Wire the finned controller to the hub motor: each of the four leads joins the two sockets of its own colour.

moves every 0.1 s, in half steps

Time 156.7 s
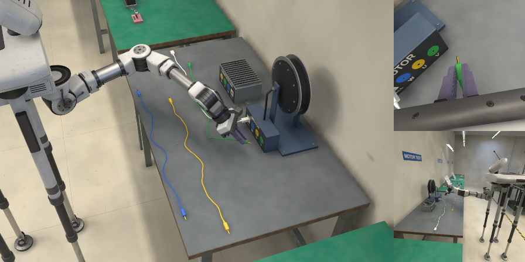C543 R544789540563577486478500402010e441741611

R530516519500464500500
R524518517500464500500
R521518514500462500500
R515518512502462499500
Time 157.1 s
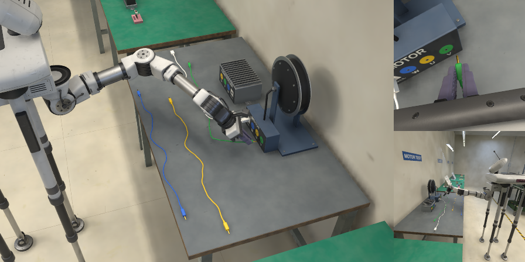C543 R549793544564577504506500400010e445741604

R512514510502464499500
R509512509500466500500
R505510506500472500500
R503506505500480500500
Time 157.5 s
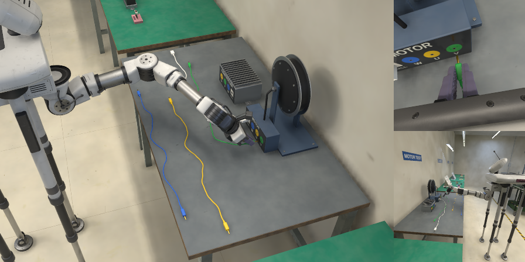C543 R551796546562577518529500404010e449742596

R501502502500490500500
hold
hold
hold
R509500504502500499500
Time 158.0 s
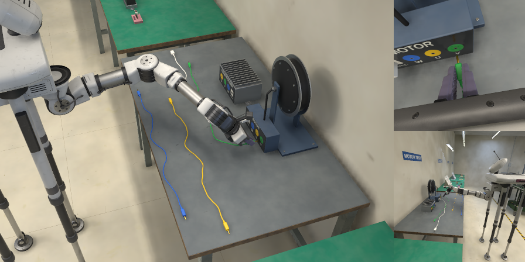C543 R551796546561577520531500405010e449742595

R519500506502498499500
R519500506
R515500503
R513500504
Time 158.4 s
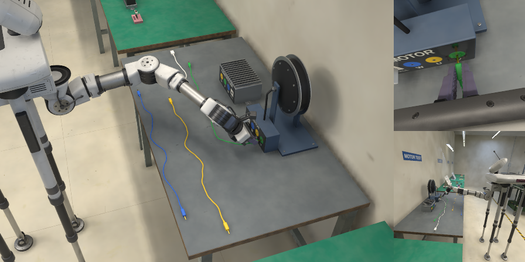C543 R554796547561576521532501405010e450743593

R513500504
R513500504
R516500505
R518500504
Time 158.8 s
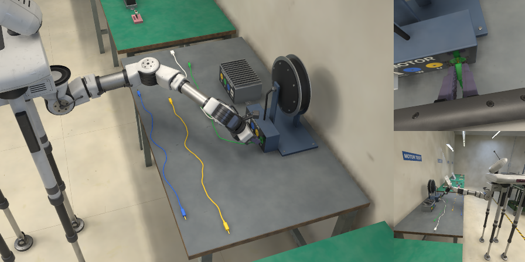C543 R557796548561577521532501405010e451744591

R519500506
R522500507
R522500507
hold
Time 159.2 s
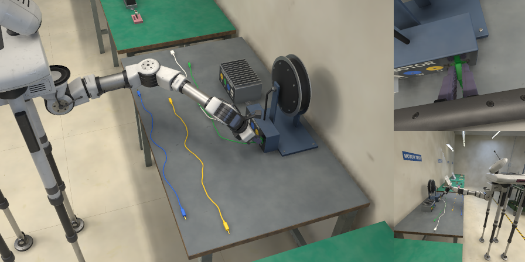C543 R558796548559578521532501405010e451744589

hold
R511500504
R503502501
R500502500
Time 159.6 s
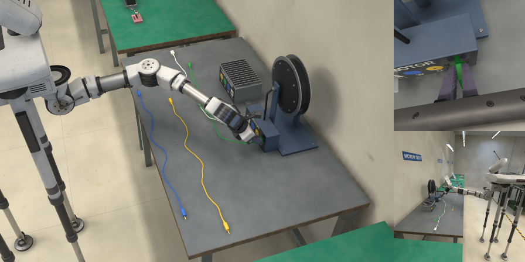C543 R558796548560577521532501405010e451744590

R497500499
hold
hold
R499500498500500500513
hold
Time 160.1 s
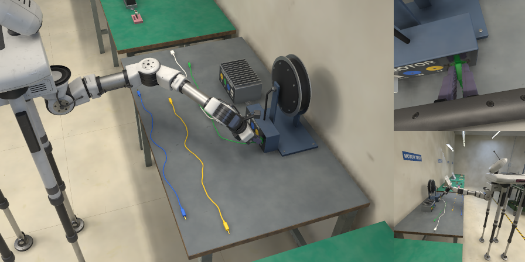C543 R558796548561576521532501405010e451744591

hold
R497500499
R498498501
R496492500e498486501
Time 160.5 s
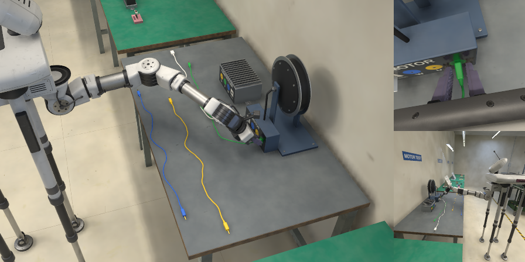C543 R558796548561576521532501405023e451744591

R491484496
R483474488500502500500
R474472480500508500500
R466470464500518500500
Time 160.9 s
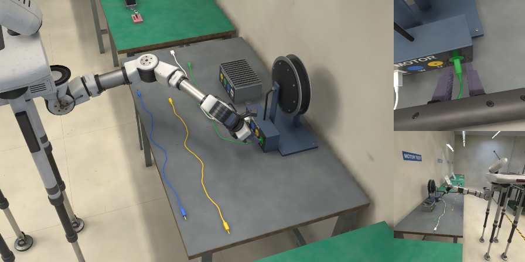C543 R555792546562576520531501405023e450739593

R459474447500530500503
R457480432500536500500
R458486425500538500500
R459492420499540503500
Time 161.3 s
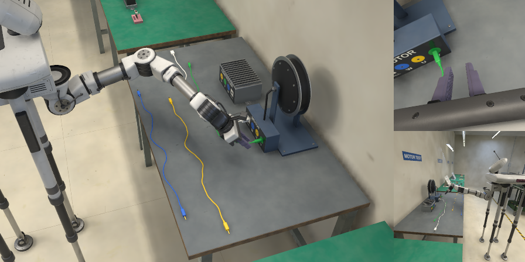C543 R545786532565576504505501400026e447736597

R461496419499540503500
R461498419500540500500
R461500419500540500500
R463502418498540501500
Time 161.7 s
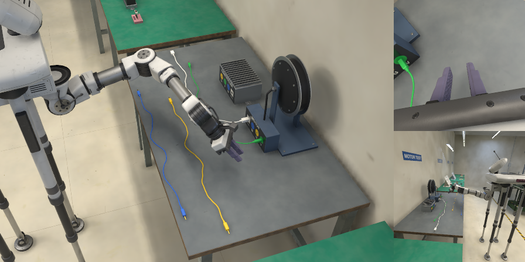C543 R536786514563576485475501403026e448737597

R463504418498540501500
R463506418500538500500
R463508418500538500500
R465508417500540500500
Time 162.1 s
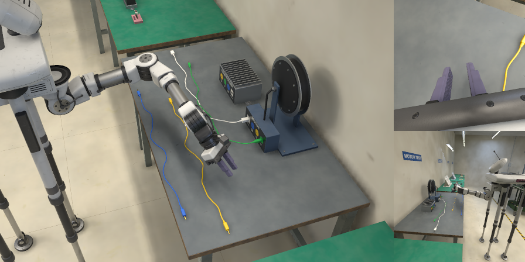C543 R529786499557576469451501413026e450740593

R466510419500540500500
R467512422498540501500
R467512427499540503500
R471512434500538500500
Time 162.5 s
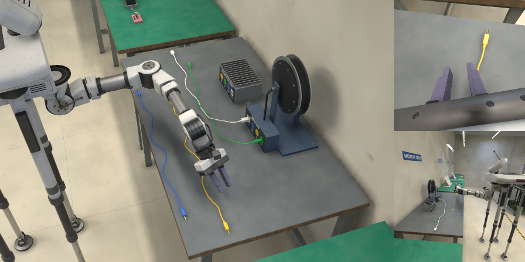C543 R521789479542577452425500434026e452745586

R476512445500538500500
R482512455500540500500
R484512463500538500500
R490512476500530500500
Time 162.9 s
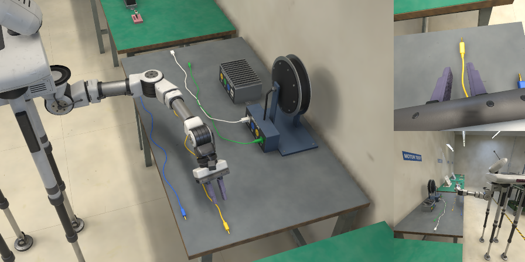C543 R517792469527577442409500458026e454751580

R495510485500522500500
R497506495500512500500
hold
hold
